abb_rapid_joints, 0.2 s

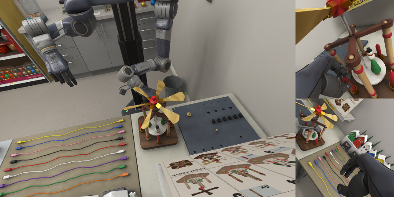R joints 104 81 -67 130 95 -77 4, 333 -304 299, 0 0 -100, 94 35 0, 22, tips 15 28 124, 23 65 126, 6 66 125, -10 40 66, -21 39 60. L joints -38 18 -16 89 -47 -111 100, 427 43 84, 26 8 -96, -47 -86 -19, 5, tips 14 -37 124, 23 -55 125, 6 -58 125, -10 -43 56, -22 -41 51. Torso joints 617. Base. Camera 883 -16 708, -65 5 -76, 19 98 -9
T_ROB_R: MoveAbsJ [104.3,80.9,-66.6,129.6,95.3,-76.7,4.5], vmax, fine, tool0;
T_ROB_R: g_MoveTo 22.1;
T_ROB_R: Set_thumb [15.1,28.3,124.2];
T_ROB_R: Set_index [23.4,65.1,125.7];
T_ROB_R: Set_middle [6.2,65.7,125.1];
T_ROB_R: Set_ring [-9.6,39.9,66.2];
T_ROB_R: Set_little [-20.9,39.2,59.9];
T_ROB_L: MoveAbsJ [-37.8,18.4,-15.7,89.2,-47.0,-111.3,100.1], vmax, fine, tool0;
T_ROB_L: g_MoveTo 4.7;
T_ROB_L: Set_thumb [14.0,-36.8,124.4];
T_ROB_L: Set_index [23.3,-55.1,125.4];
T_ROB_L: Set_middle [5.9,-58.0,124.8];
T_ROB_L: Set_ring [-9.7,-42.8,55.9];
T_ROB_L: Set_little [-21.7,-41.4,50.7];
Set_torso [616.9];
Set_base [0.0,0.0,0.0];

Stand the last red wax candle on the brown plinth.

T_ROB_R: MoveAbsJ [104.2,80.9,-66.6,129.6,95.3,-76.7,4.5], vmax, fine, tool0;
T_ROB_R: g_MoveTo 21.8;
T_ROB_R: Set_thumb [15.4,28.8,124.3];
T_ROB_R: Set_middle [5.8,65.4,125.2];
T_ROB_R: Set_little [-20.7,39.2,60.0];
T_ROB_L: MoveAbsJ [-37.9,18.3,-15.7,88.7,-46.9,-111.0,100.7], vmax, fine, tool0;
T_ROB_L: g_MoveTo 0.0;
T_ROB_L: Set_thumb [15.0,-54.8,117.4];
T_ROB_L: Set_index [22.3,-47.1,122.4];
T_ROB_L: Set_middle [5.9,-49.0,120.8];
T_ROB_L: Set_ring [-9.8,-43.0,55.9];
T_ROB_L: Set_little [-21.4,-41.4,50.7];
Set_base [0.0,-0.1,0.0];
